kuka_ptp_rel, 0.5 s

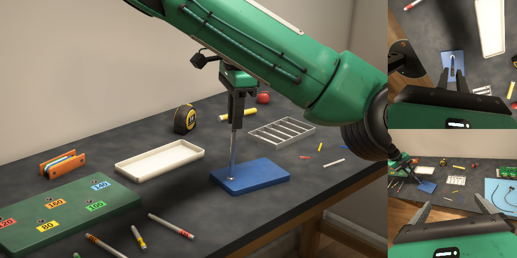R joints 71 31 -44 125 -109 86 26, 522 -29 323, 45 61 -65, 82 -58 2, 110. L joints -30 123 21 118 -70 65 135, 482 384 155, 0 0 -100, 99 12 0, 19. Torso joints 567. Camera -741 662 698, 90 -14 -41, -14 -99 3

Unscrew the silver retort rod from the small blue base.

R: PTP_REL {A1 -0.14, A2 0.07, A3 -0.03, A4 0.08, A5 -0.09, A6 -0.08, A7 -0.02}
L: PTP_REL {A1 -3.82, A2 -4.36, A3 6.27, A4 0.19, A5 -3.79, A6 4.52, A7 -60.00}
SET_torso({t1 1.1})
